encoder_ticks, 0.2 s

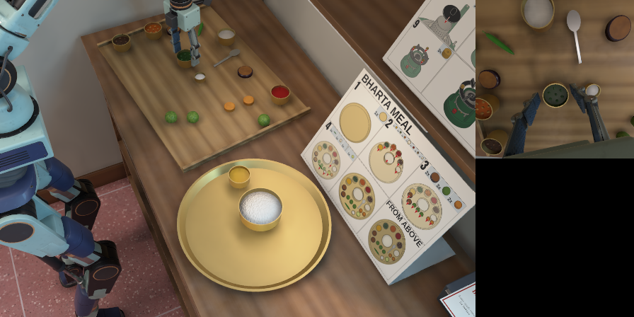R joints -17 52 7 85 -7 44 7, 554 216 49, -1 1 -100, 34 -94 -1, 74. Torso joints 407. Base. Camera 181 -1020 1151, 25 56 -79, 91 -41 -1
1851,2635,2129,3018,1968,2548,2129,74,407,0,0,2048

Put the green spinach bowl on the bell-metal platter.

1852,2643,2129,3020,1968,2535,2128,74,407,0,0,2048
